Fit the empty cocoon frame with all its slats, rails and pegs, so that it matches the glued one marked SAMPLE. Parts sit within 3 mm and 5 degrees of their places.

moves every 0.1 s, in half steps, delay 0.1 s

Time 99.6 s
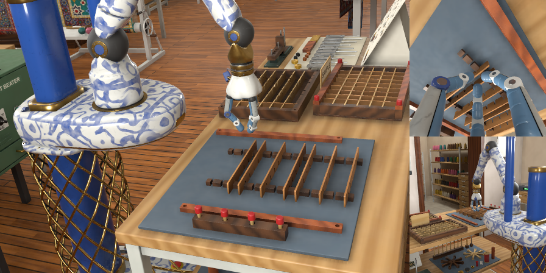C526 R510647556499600500599501487016t500484647i514508646m486508646e467517579

R488508435498532498500
R491512447498528500500
R493524460500520500500
R495532470500514500500
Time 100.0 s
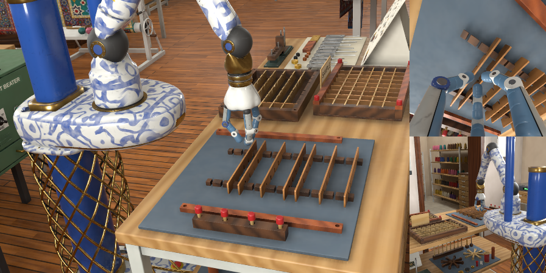C526 R508649543499600500594501465016t500484647i514508646m486508646e468520573

R497522484
hold
hold
hold
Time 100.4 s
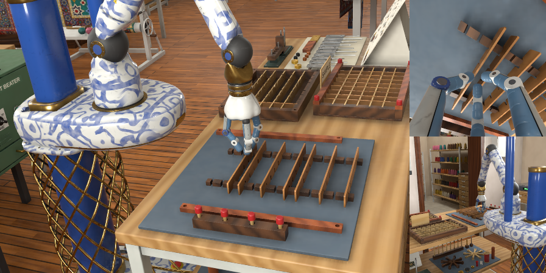C526 R507653540499600500592501461016t500484647i514508646m486508646e471523570

R502516500500502498500
R500530500
R500534500
R500530500
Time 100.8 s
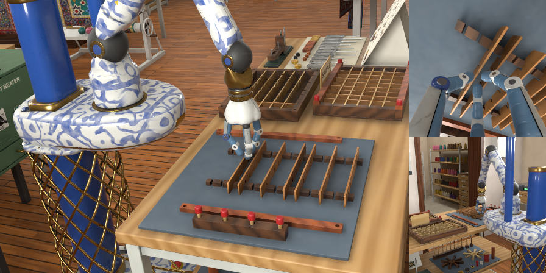C526 R507657540500600500592500460016t500484647i514508646m486508646e472524568

R500518500
hold
hold
Rt500503500i498499500m502499500
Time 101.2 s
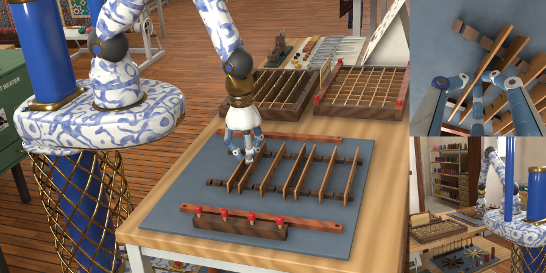C526 R507660540500600500592500460016t500484647i514508646m486508646e475526567

R500500500t500505500i496498500m504498500
Rt500505500i496498500
Rt500505500i496498500m504498500
Rt500500499i496498500m504497500
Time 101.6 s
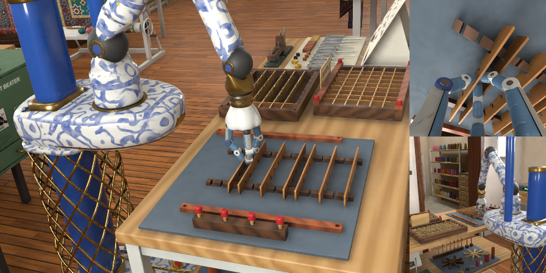C526 R507660540500600500592500460009t500488647i511506647m489506647e475526567

Rt500500499i500499500m504497500
Rm505497499
Ri499499499
Rt500507497i491495495m508495495
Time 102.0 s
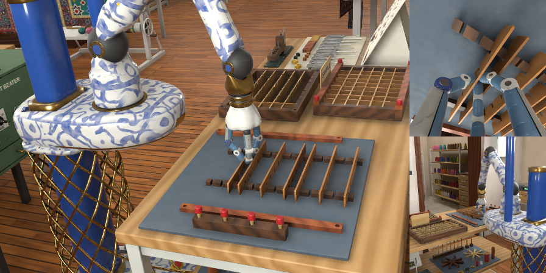C526 R507660540500600500592500460006t500487647i510505647m493505647e475526567

Rt500513494i484491491m514491490
Rt500517491i480488487m518488486
hold
hold
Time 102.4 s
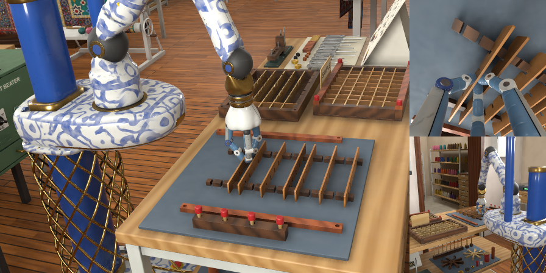C526 R507660540500600500592500460000t500489646i506504645m495504646e475527567

R500478500
R500454502
R501434510500496500500
R502428522500490500500
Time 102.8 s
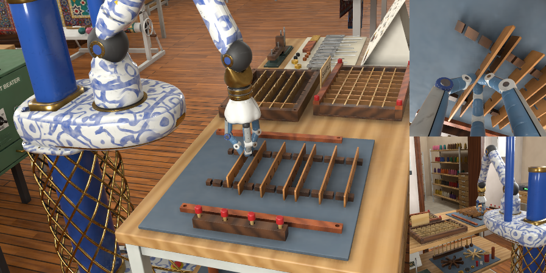C526 R507654541500600500592500460000t500489646i506504645m495504646e472524569

R508440543500480500500
R512462565500470502500
R517480577500464502500
R517490581500462500500
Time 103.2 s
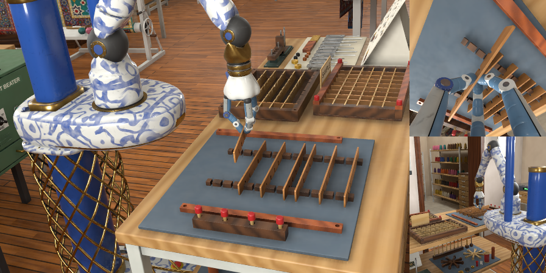C526 R509643551500600500597500476000t500489646i506503645m495503646e465517576

R517496583500462500500
R515498583500462500500
R517500583500462500500e505498534
R517500583500462500500
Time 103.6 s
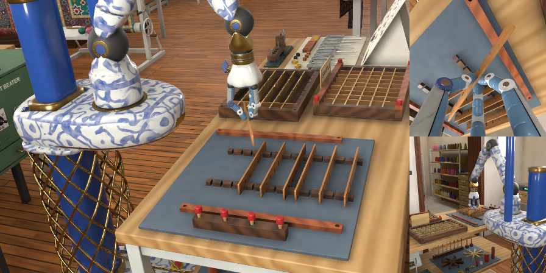C526 R513642568501600499600499504000t500489646i506503645m495503646e464515583

R517500583500462502500
R515498583502462500500
R515498583502462500500
R515500583500462500500
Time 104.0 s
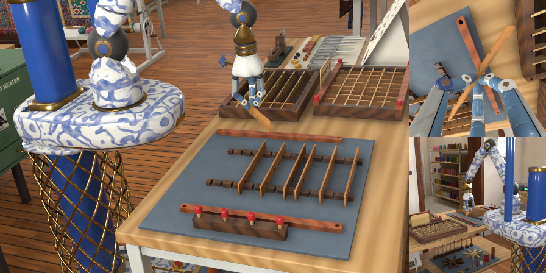C526 R517642588500600500594500535000t500489646i506503645m495503646e465515590

R517500583500462500500
R517500583500462500500
R517500583502462500500
R517500583502462500500
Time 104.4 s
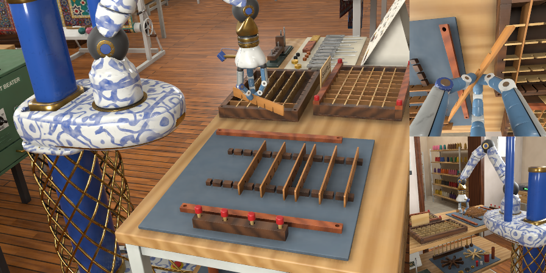C526 R520642603500600499582500557000t500489646i506503645m495503646e467516595

R515500581500462500500
R515500583500460500500
R517502583502462500500
R517506581502462500500
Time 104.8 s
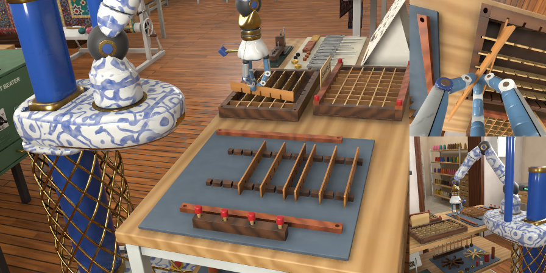C526 R524643623500600500560500580000t500489646i506503645m495503646e472520602

R514512571500468500500
R511518559500472498500
R510532543502480498500
R506538528502488500500
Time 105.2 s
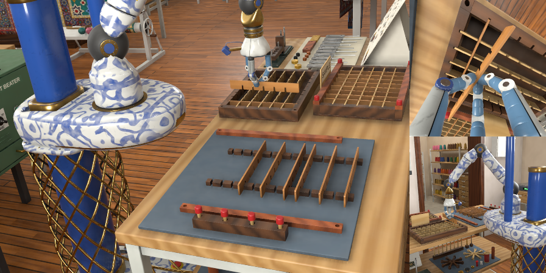C526 R526646635500600500544500590000t500489646i506503645m495503646e476523606

R501528514500494500500
hold
hold
hold
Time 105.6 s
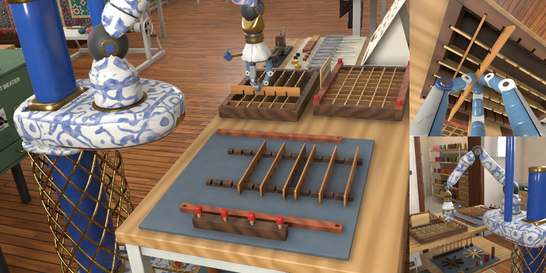C526 R526651637500600500540500591000t500489646i506503645m495503646e479527609

hold
hold
R500500500500500502500
R500502500500500504500
R498504498498498504500
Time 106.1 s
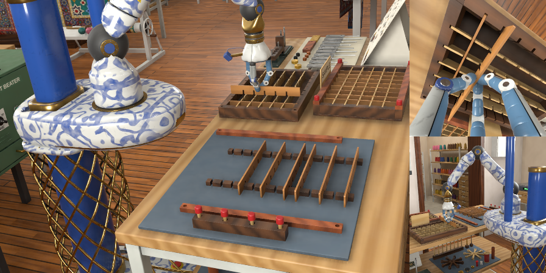C526 R526651637499600500541500591000t500489646i506503645m495503646e480527608

R498504498498498504500
R498506500
R500506500500500502500
R500504502
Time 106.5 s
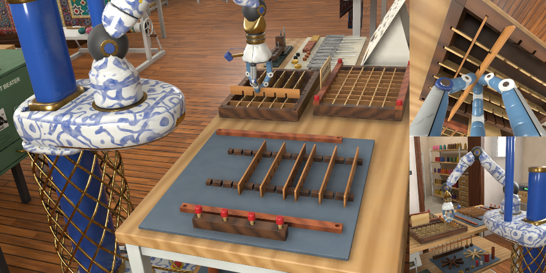C526 R526652637497600499540502592000t500489646i506503645m495503646e481528608

R502502502
R502500504
R502500504
R502504502500500498500
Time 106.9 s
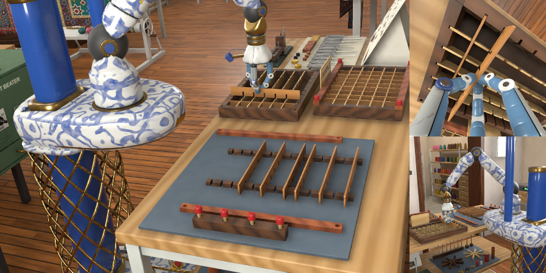C526 R526652638496600499540502592000t500489646i506503645m495503646e481529609

R502506500498500496500
R500504498498500496500
R498502496
R497502494500500498500
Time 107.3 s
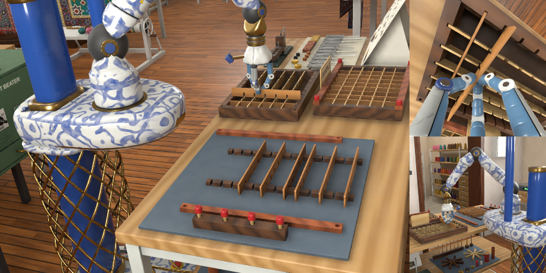C526 R527653638498600498540502592000t500489646i506503645m495503646e481529610

hold
hold
R500500502
R500504502
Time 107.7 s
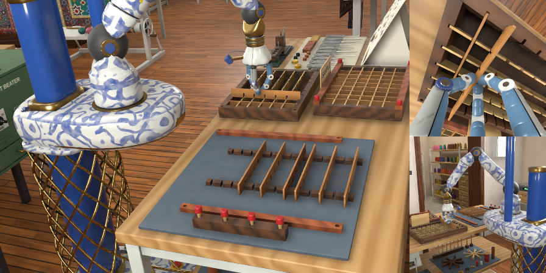C526 R526654637499600498540502592000t500489646i506503645m495503646e481529610

R500508502
R500506500
hold
hold
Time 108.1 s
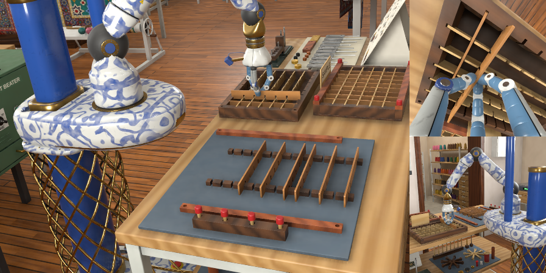C526 R526655638499600498540502592000t500489646i506503645m495503646e482530610

R500508500
R500516500
R500520500
R502518500
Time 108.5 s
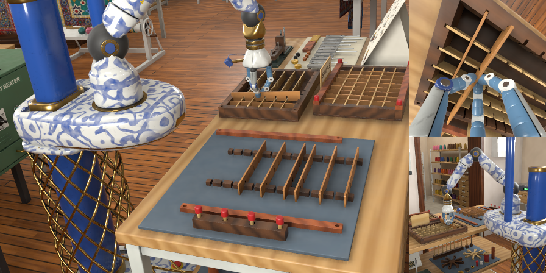C526 R526656638499600498540502592000t500489646i506503645m495503646e482531611

R500512500
R500504500
hold
hold
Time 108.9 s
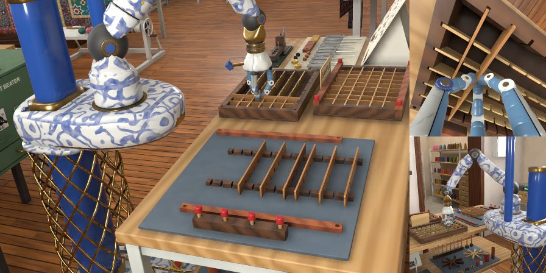C526 R527659638499600498540502592000t500489646i505503645m495503646e483532611

Rt500508496i491495494m510494494
R500500502t500501500i499500500m501500500
R500498504t500499500i501500500m499500500
R500496504t500499500i502501500m499501500
R500494504t500499499m499501499
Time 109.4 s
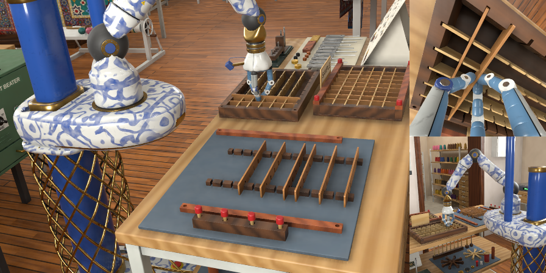C526 R527658638499600498540502592003t500487647i506504646m493504647e483532611

R500492502t500499499i503502500m498501499
R500484500t500497499i503502500m497502500
R500478498
R500484498m499501500
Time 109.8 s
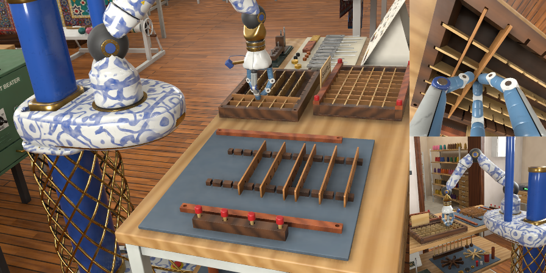C526 R527657638499600498540502592008t500484647i509505645m491505646e483531611

Rt500501500i503502501m497502500
Rt500502500i503502501
Ri503502501m497502501
R500496498500502500500
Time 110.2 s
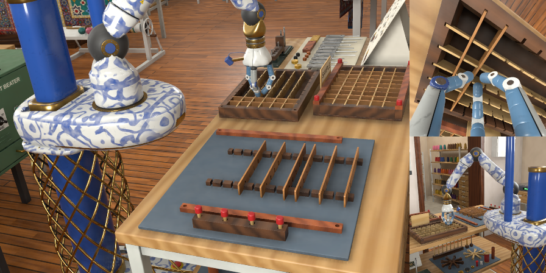C526 R527655638499600498540502592013t500484646i512507646m488507646e482530610

R497478484500508500500
R495460468500514500500i501500500
R491462447500522500500m499500500
R492474430500530500500
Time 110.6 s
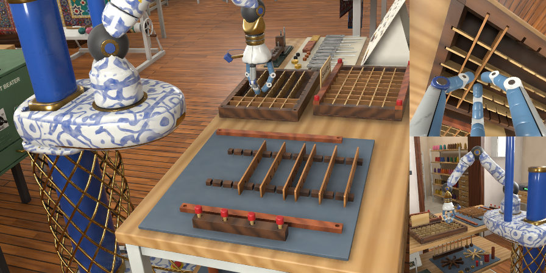C526 R526651635499600498544502590015t500484646i513508646m487508647e479527608

R489486421500536500500
R489492417500538500500
R489496415500538500500
R489500415500538500500
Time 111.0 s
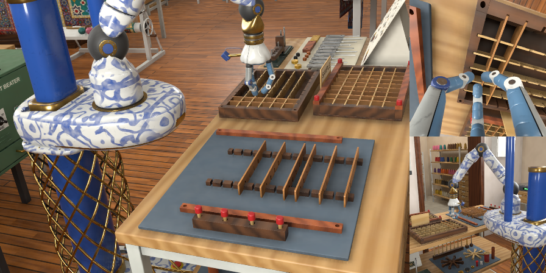C526 R524647619499600499565501576015t500484646i514508646m486508647e474522601

R489500417500538500500
R489500417500536500500
R489500417500536500500
R489500415500538500500
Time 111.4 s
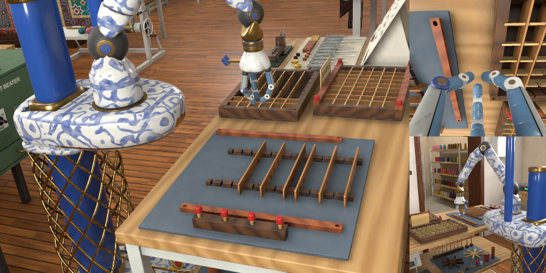C526 R522647602499600499583501556015t500484646i514508646m486508647e472519595

R489500415500538500500
R489500417500536500500
R489500417500536500500
R489498417500538500500
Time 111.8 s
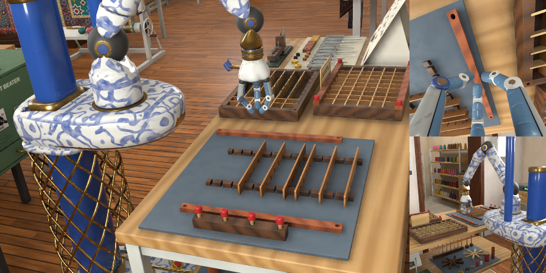C526 R519647582499600500596501528015t500484646i514508646m486508647e470518586

R489498417498538500500
R489500417498538500500e502504480
R491500416500538498500e502506478
R491500416500536498500e502506472
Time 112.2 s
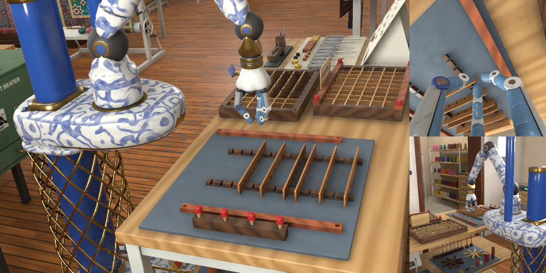C526 R517647566499600500600501504016t500484646i514508646m486508647e470519582

R489502415500536500500
R489506419500536500500
R490510427500534500500
R493514438498528498500
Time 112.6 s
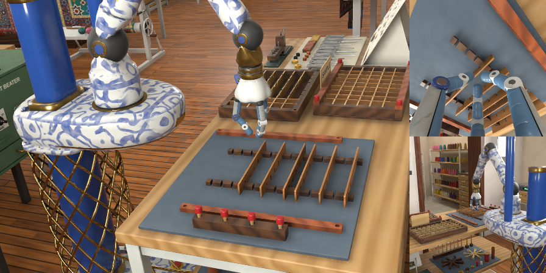C526 R515647549500600501597500477016t500484646i514508646m486508647e471521575

R494524454498520498500
R497532468500514500500
R496524482500508500500
hold
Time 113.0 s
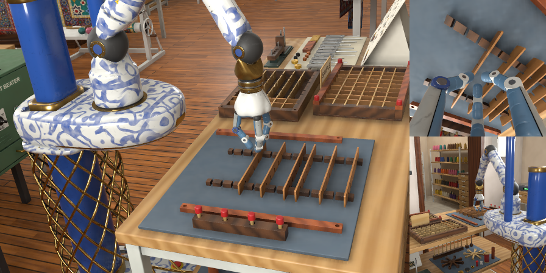C526 R514652538500600500592500462016t500484646i514508646m486508647e474525569

hold
hold
R500514500
R500526502
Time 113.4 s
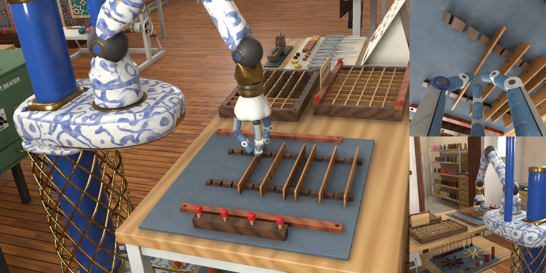C526 R514653538500600500592500460016t500484646i514508646m486508647e474525569

R500532502
R500528500
R500516500
hold
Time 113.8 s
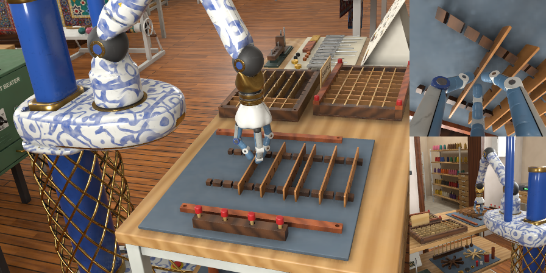C526 R514659538500600500592500461016t500484646i514508646m486508647e477528567

hold
Rt500502500i498499500m503499500
Rt500505500i496498500m505498500
hold
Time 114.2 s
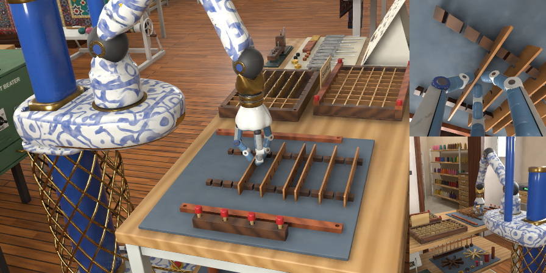C526 R513660538500600500592500461014t500485646i513507646m487507647e477529567

Rt500505500i496498500m505497500
Rt500499500i496497500m505497500
Rt500499500i498498500m505496500
Rt500502499i499499499m502498499
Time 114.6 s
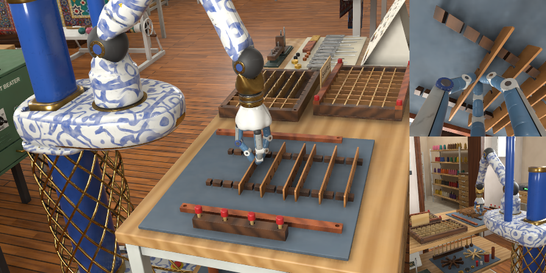C526 R513660538500600500592500461005t500487647i508505647m493505648e477529567

Rt500509496i493495495m508495494
Rt500515493i485491490m515491489
Rt500518490i481489486m519488485
Rm517488487
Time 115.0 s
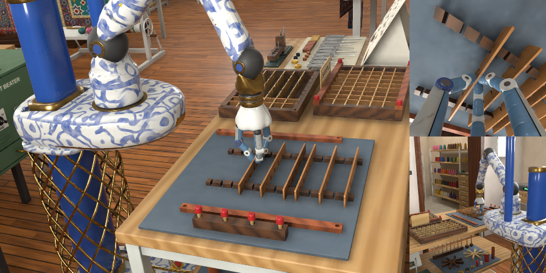C526 R513660538500600500592500461001t500489646i507504645m495504646e477529567

Ri483490488
Rt500516491m517489487
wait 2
R500478500
R500454502
R501434510500496500500
